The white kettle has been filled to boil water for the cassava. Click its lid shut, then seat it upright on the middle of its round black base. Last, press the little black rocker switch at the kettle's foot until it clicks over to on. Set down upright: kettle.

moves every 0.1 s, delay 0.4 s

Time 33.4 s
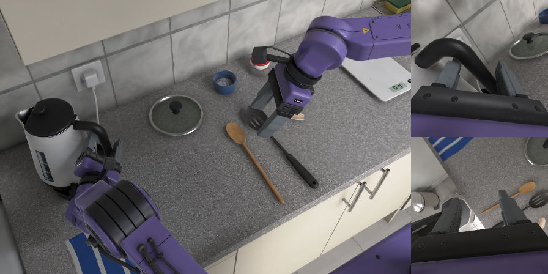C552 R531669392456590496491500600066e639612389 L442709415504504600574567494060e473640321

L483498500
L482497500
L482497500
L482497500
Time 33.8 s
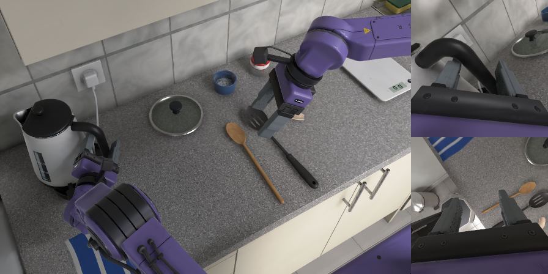C552 R531669392456590496491500600066e639612389 L440710415503504600574567495060e473643321

L482498500
L482498500
L483498500
L483498500
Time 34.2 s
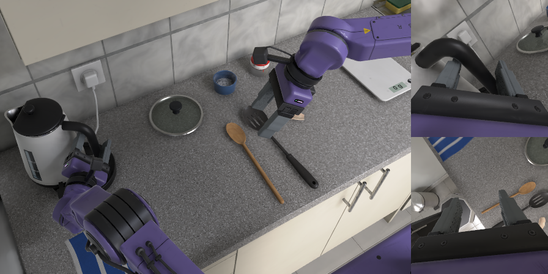C552 R531669392456590496491500600066e639612389 L434711416504504600573568495060e472646321

L484498500
L486498500
L490498500
hold
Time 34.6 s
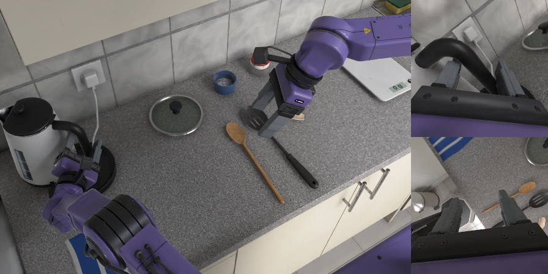C552 R532669392456590496491500600066e639612389 L428711416504504600573568495060e471650320

hold
hold
hold
L500491499
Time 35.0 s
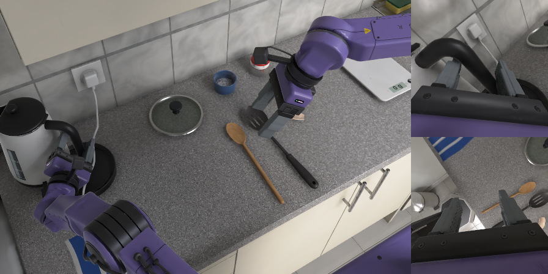C552 R531669392456590496491500600066e639612389 L423711416503504600573568495060e470653320

L502483500
L504471500501499503500
L509461501501498505500
L518456502502496506500
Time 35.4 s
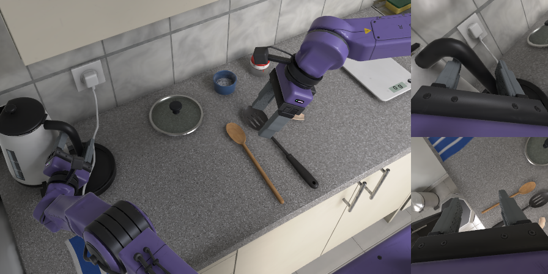C552 R532669392456590496491500600066e639612389 L423711416503504600573568495060e470654320

L528460502501494505500
L538470503501493503500
L544479504500492501500
L547485504500491501500
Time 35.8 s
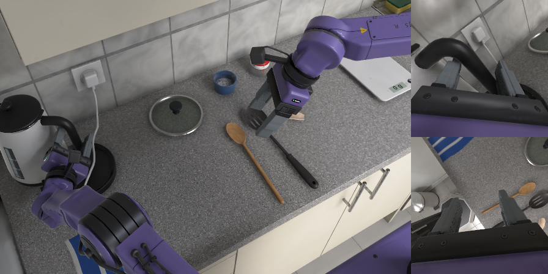C552 R530669392457590495491501600066e639612389 L423704416502505600575565496060e471647320

L547489504499491500500
L539496503499493500500
L529504502499495500500
L516511500499497500500
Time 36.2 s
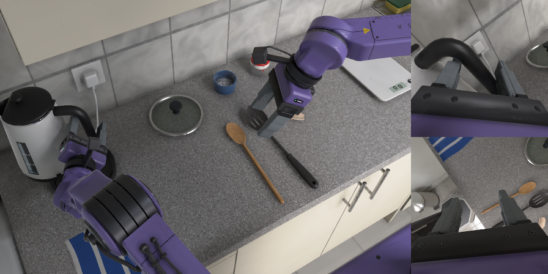C552 R531669392456590496491500600066e639612389 L434697418493505600577563502060e474633319

L506513500499499501500
L500509499
L500502499499500505500
L501497498499500506500
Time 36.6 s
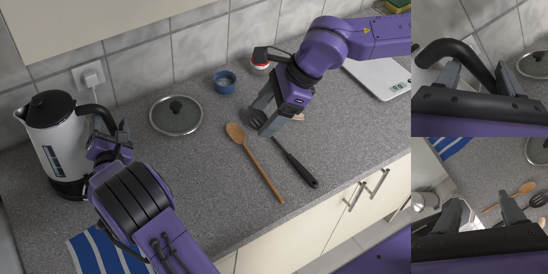C552 R532669392456590496491500600066e639612389 L446697419485506599581558508060e479626320

hold
hold
hold
hold
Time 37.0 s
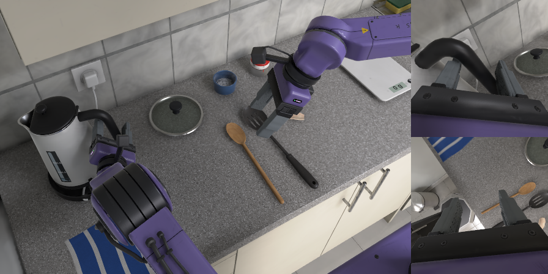C552 R531669392456590496491500600066e639612389 L446701419485508599583556508060e479629321

L501499499499500505500
L502503499
L501506499
L499507500
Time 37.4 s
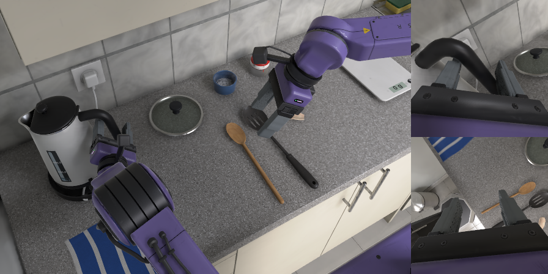C552 R531669392456590496491500600066e639612389 L446701419485508598583556508060e479629321

L493504500
L487501500
L482497500
L480496500
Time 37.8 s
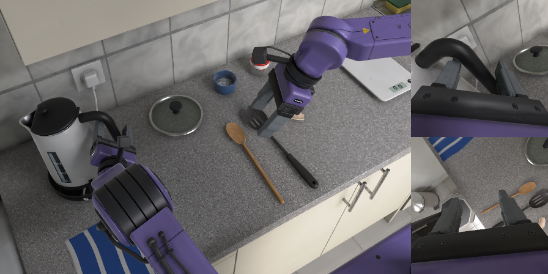C552 R531669392456590496491500600066e639612389 L446703419485509598583556508060e479630321

L479495501
L479495501
L479495502
L479496502
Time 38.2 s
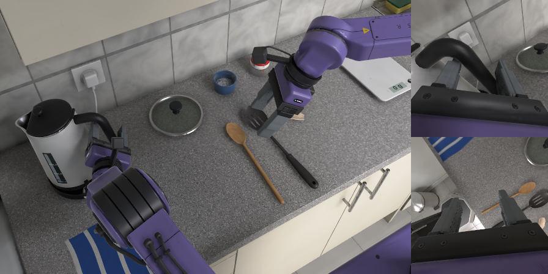C552 R531669392456590496491500600066e639612389 L442705420485509598583555507060e477633321

L479495502
L479495502
L479495503
L479495504
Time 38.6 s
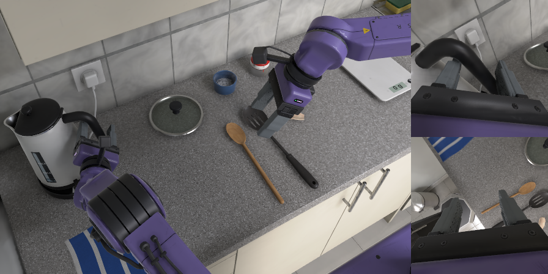C552 R531669392456590496491500600066e639612389 L435705421485510598583556507060e475636321

L480495505
L480494505
L480495505
L480494506
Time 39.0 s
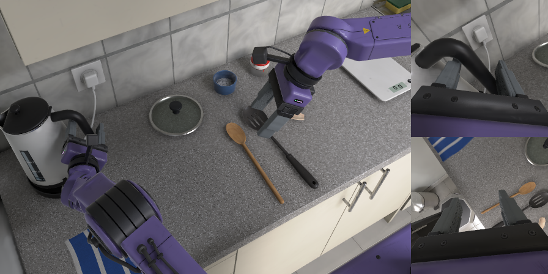C552 R531669392456590496491500600066e639612389 L428705422485510598583555507060e474640321

L482495505
L486494504
L493492502500500507500
L500490499501501508500
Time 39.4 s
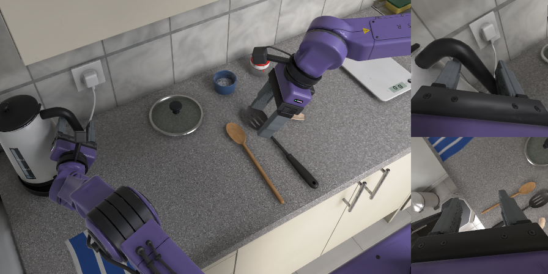C552 R531669392456590496491500600066e639612389 L421705424485510598583555507060e473645321

L505488497501502510500
L508486496501502511500
L508486496501503511500
L507487496501503511500
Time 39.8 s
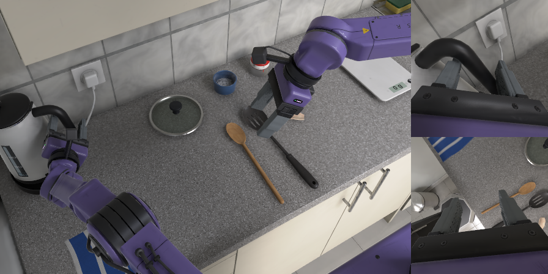C552 R531669392456590496491500600066e639612389 L416705426485510598583556507060e472651322

L505490495501504510500
L502494495501504510500
L499496494501504510500
L497497494501504510500
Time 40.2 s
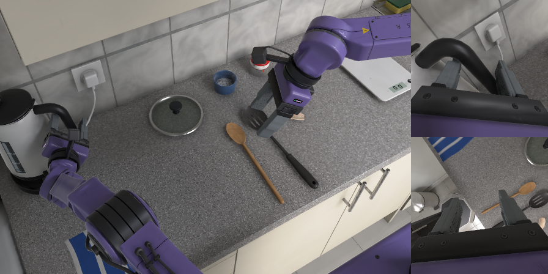C552 R531669392456590496491500600066e639612389 L418703425487508599580560506060e472648322

L497497495501504509500
L498496496502504508500
L500495497
L501495497
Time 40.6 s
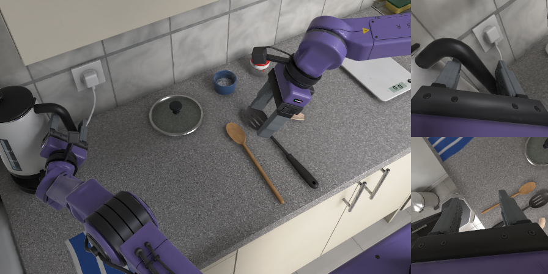C552 R531669392456590496491500600066e639612389 L418703424491507599577564503060e472649321

L502494498501500507500
hold
hold
hold
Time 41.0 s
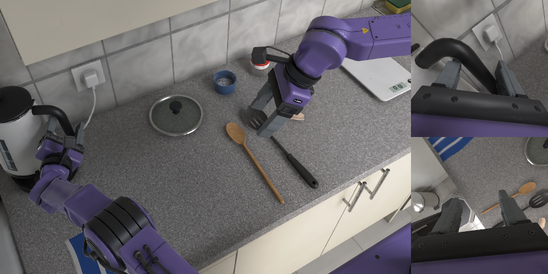C552 R531669392456590496491500600066e639612389 L417703423495505600576565500060e471652321

L503499499501500507500
L503504498
L504509498502500507500
L504511498
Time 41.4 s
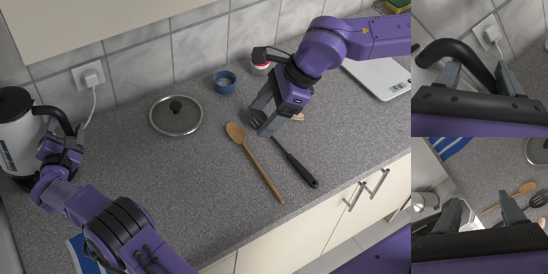C552 R531669392456590496491500600066e639612389 L417703423494505600575566501060e471652321

L503510498
L503508498
L505504498
L507501497501499505500
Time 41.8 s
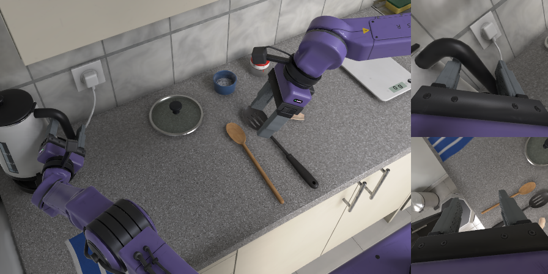C552 R531669392456590496491500600066e639612389 L417706423494504600575567501060e471654321

L510498497
L511497496
L511496497
L511496497
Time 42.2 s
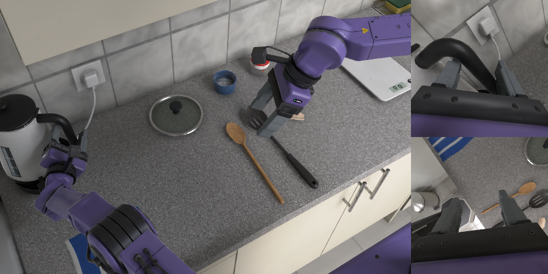C552 R531669392456590496491500600066e639612389 L417710423494504600574567502060e471658321

L511496497
L511496497500501503500
L510496497
L510496497
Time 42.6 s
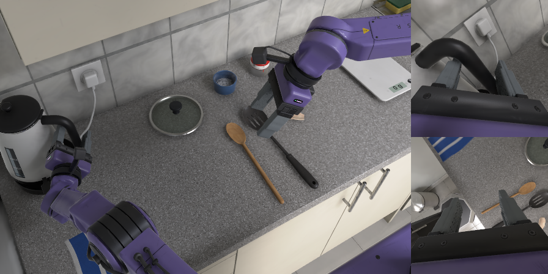C552 R531669392456590496491500600066e639612389 L420711422493503600574567503060e471656321

hold
L505496498499500504504
L503496499499500503500
hold
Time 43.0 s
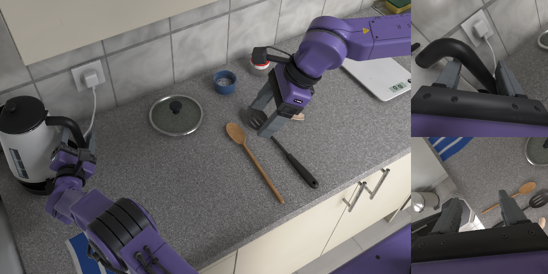C552 R531669392456590496491500600066e639612389 L423711421494503600574567503060e471654321

hold
hold
hold
hold
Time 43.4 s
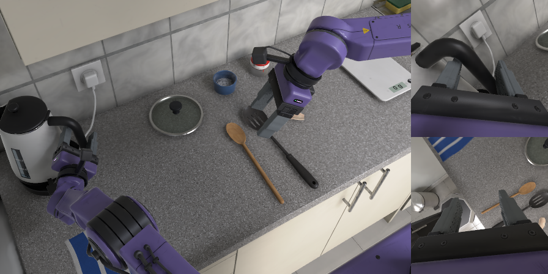C552 R531669392456590496491500600066e639612389 L424711421494503600574567502059e472652321

hold
hold
L502497499
hold
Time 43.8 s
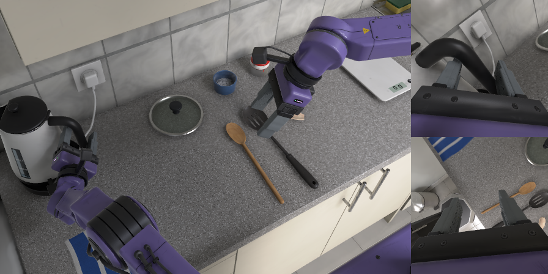C552 R531669392456590496491500600066e639612389 L424711421494504600574567502059e472652321

hold
hold
L504497500
L507496502
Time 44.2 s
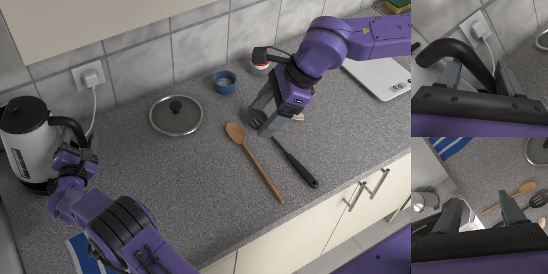C552 R531669392456590496491500600066e639612389 L424711421494504600574567502059e472652321

L510496504
L511495505
L510494505
L508492504501501504500
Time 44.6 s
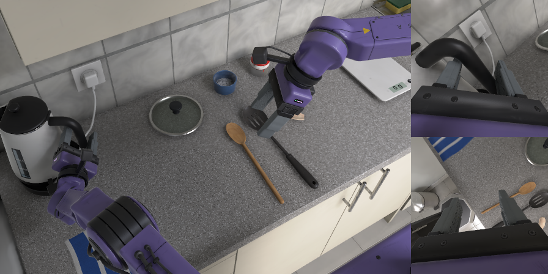C552 R531669392456590496491500600066e639612389 L424711421494504600574567502058e472652321

L506490502
L503488501500502506500
L502488500
hold
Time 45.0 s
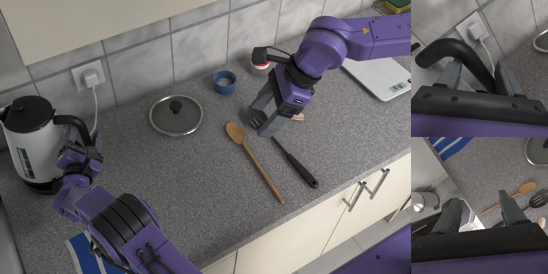C552 R531669392456590496491500600066e639612389 L427711423494504600574567502058e472652322

hold
hold
hold
L503494497
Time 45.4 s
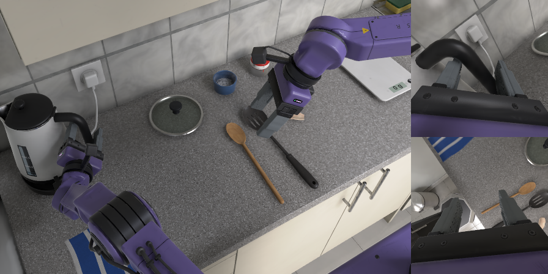C552 R531669392456590496491500600066e639612389 L427710423496505600575566500059e473650322

L506494495502500506500
L508493494
L509493493
L508493493
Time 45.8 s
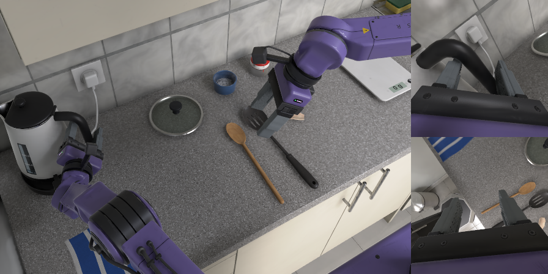C552 R531669392456590496491500600066e639612389 L427709423496505600575566500059e473650322

L508494494
hold
L504494497
hold
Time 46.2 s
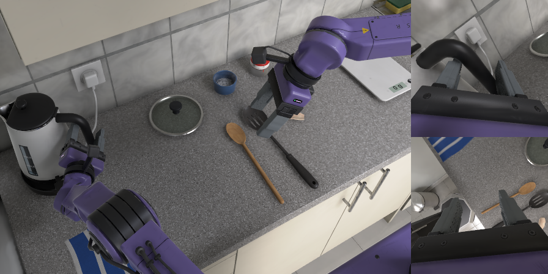C552 R531669392456590496491501600066e639612389 L429709422496504600575567501059e473649322

hold
hold
L500489500500499505500
L498484503500499504500
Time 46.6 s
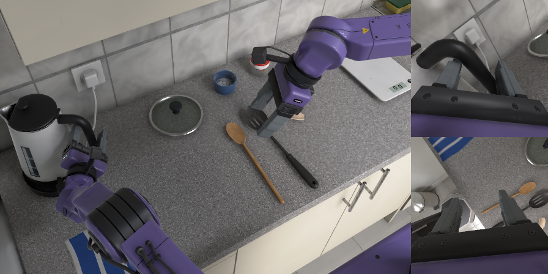C552 R531669392456590496491500600066e639612389 L430709421496504600575566501059e473647322

L498477505500497504500
L499473506500495505500
L501475505500493505500
L501479504500492505500
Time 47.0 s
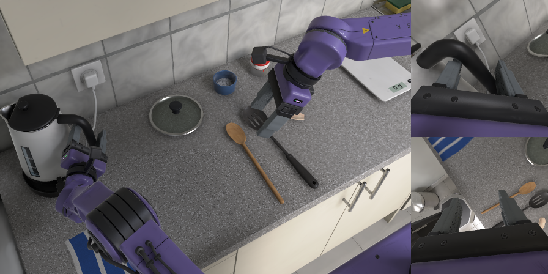C552 R531669392456590496491500600066e639612389 L430709421496504600575566501059e473647322

L502486503499492504500
L501490503499493503500
L501492503499493503500
L501493503499493503500
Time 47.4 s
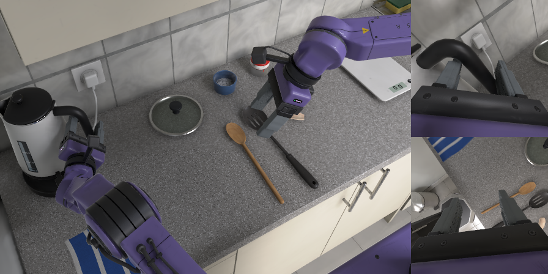C552 R531669392456590496491500600066e639612389 L429702423490505599576565504059e473642321

L501492503499493503500
L501492503498493503500
L502495502498493503500
L502499501498494503500
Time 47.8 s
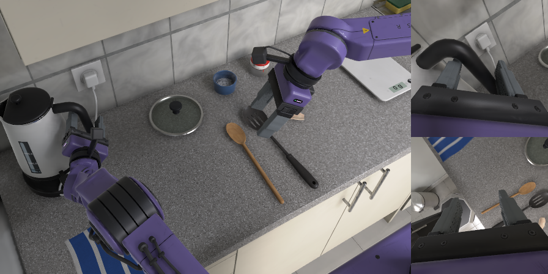C552 R531669392456590496491500600066e639612389 L429701425482507598578562510059e475639321

L502505500
L502509500499498505500
L501511499
L499511499
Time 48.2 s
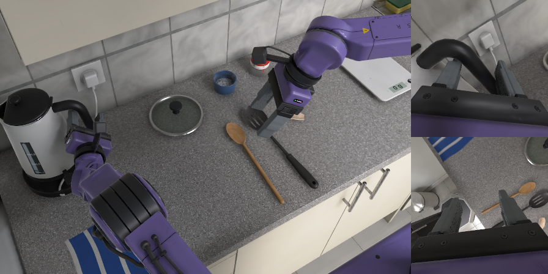C552 R531669392456590496491500600066e639612389 L428701426475509596579560515059e476637322

L494506500
L488501501
L484497501
L482495501
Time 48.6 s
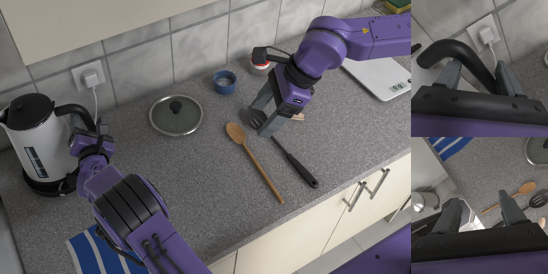C552 R531669392456590496491500600066e639612389 L428704427472509596579559517059e476639323

L482495501
L481495502
L481495502
L481495502
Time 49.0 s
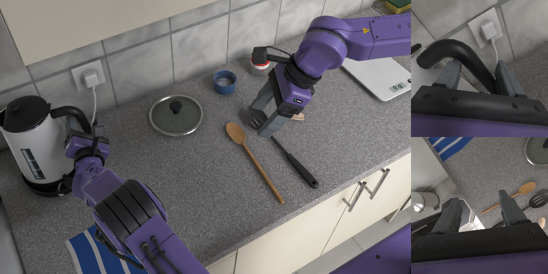C552 R531669392456590496491500600066e639612389 L425707427472510596579559517059e475644323

L481495502
L481495502
L483495502
L485494501
